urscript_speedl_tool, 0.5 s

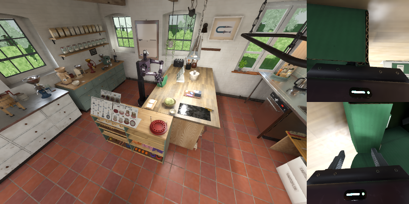R 146 1134 1981, 50 87 1, 47 -29 83, 72. L 246 1200 2174, 60 73 -33, 48 -1 88, 9. Base. Camera 1226, -2 64 77, 100 2 0

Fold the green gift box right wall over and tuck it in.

speedl(in_tool([0.028, 0.020, 0.050, -0.16, -0.23, 0.09]), a=5) # right
rq_move(129) # right
speedl(in_tool([0.000, 0.001, 0.000, 0.00, 0.00, 0.00]), a=5) # left
rq_move(255) # left
set_base([0.000, 0.000, 0.000])
